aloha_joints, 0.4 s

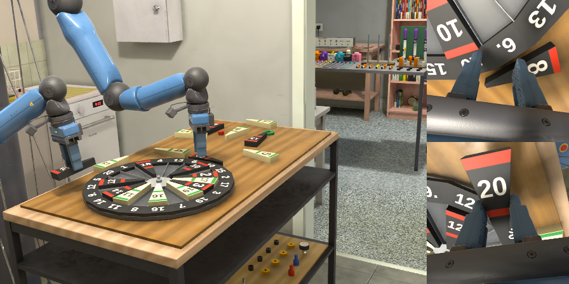R joints -28 -10 132 0 -114 -43, 340 -78 88, 13 7 -99, -94 33 -10, 32. L joints 1 25 85 1 -110 42, 580 220 72, 0 -1 -100, -67 74 -1, 42. Torso joints 750. Base. Camera 1437 -1093 569, -50 82 -29, 86 51 -5
[0.013, 0.440, 1.479, 0.011, -1.914, 0.726, 0.45, -0.488, -0.173, 2.309, 0.001, -1.992, -0.753, 0.34, 0.750, 0.000, 0.000, 0.000]

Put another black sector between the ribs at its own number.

[0.208, 0.346, 1.626, 0.000, -1.974, 0.735, 0.45, -0.517, -0.072, 2.211, -0.004, -1.994, -0.446, 0.28, 0.750, 0.000, 0.000, 0.000]
